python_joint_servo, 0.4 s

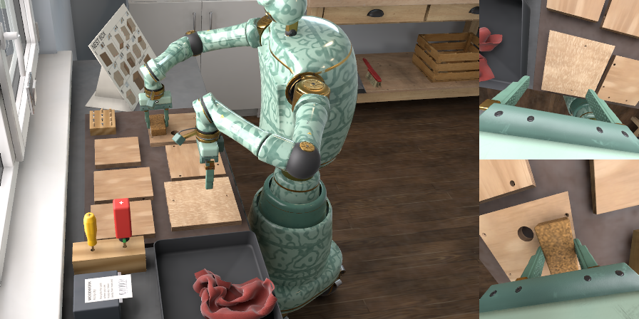R joints 78 29 -76 92 113 -117 9, 509 -130 58, -5 1 -100, 100 1 -5, 54. L joints 100 75 -81 123 136 -120 90, 401 340 191, 1 0 -100, 0 -100 0, 110. Torso joints 277. Base. Camera 609 1639 1215, -18 -78 -59, -98 19 6
right.servo_j([1.364, 0.502, -1.319, 1.602, 1.967, -2.036, 0.149])
right.gripper.move(0.054)
left.servo_j([1.751, 1.307, -1.422, 2.155, 2.367, -2.096, 1.570])
left.gripper.move(0.110)
torso.move(0.277)
base.move(0.000, 0.000, 0.000)

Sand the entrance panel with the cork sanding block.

right.servo_j([1.336, 0.608, -1.380, 1.901, 1.976, -2.017, 0.343])
right.gripper.move(0.044)
left.servo_j([1.753, 1.304, -1.422, 2.151, 2.370, -2.099, 1.571])
torso.move(0.276)
